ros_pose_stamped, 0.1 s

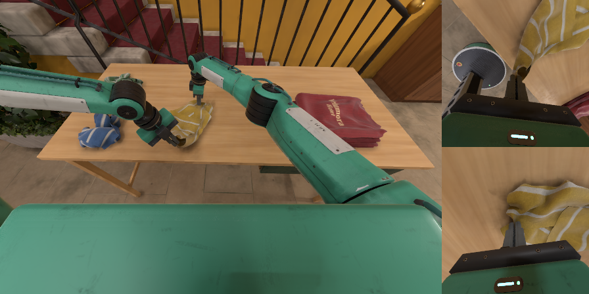R 747 120 848, 0 13 -99, -100 1 0, 2. L 426 171 942, 8 -26 -96, 69 -68 24, 2. Base. Head 0 57. Camera 125 4 1383, 54 0 -84, 0 -100 0
right_pose: {position: {x: 0.7469, y: 0.1204, z: 0.8477}, orientation: {x: -0.704, y: 0.708, z: 0.045, w: 0.046}}
right_gripper: {position: 0.0021}
left_pose: {position: {x: 0.4261, y: 0.1714, z: 0.9417}, orientation: {x: 0.917, y: 0.375, z: -0.012, w: 0.136}}
left_gripper: {position: 0.0022}
base: {forward: 0.0000, left: 0.0000, turn_left: 0.000}
head: {pan: 0.002, tilt: 1.001}

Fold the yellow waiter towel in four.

right_pose: {position: {x: 0.7443, y: 0.1052, z: 0.8726}, orientation: {x: -0.704, y: 0.707, z: 0.048, w: 0.047}}
right_gripper: {position: 0.0000}
left_pose: {position: {x: 0.4262, y: 0.1698, z: 0.9420}, orientation: {x: 0.917, y: 0.375, z: -0.012, w: 0.134}}
left_gripper: {position: 0.0023}
head: {pan: 0.002, tilt: 0.999}
